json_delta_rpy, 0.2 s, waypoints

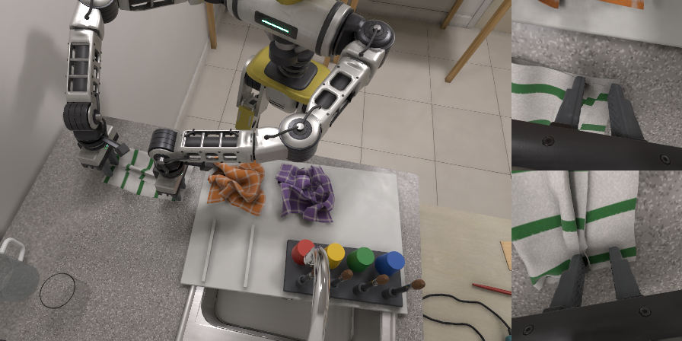R 556 -247 187, 8 2 -100, 94 34 8, 28. L 515 -43 186, 7 2 -100, 94 34 7, 27. Base. Camera 730 299 1011, -41 -22 -89, -52 85 3

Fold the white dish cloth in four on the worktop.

{"right": {"position": {"x": -1.3, "y": -0.8, "z": -1.0}, "grip": 0.20}, "left": {"position": {"x": -1.3, "y": -0.8, "z": -1.0}, "grip": 0.20}}
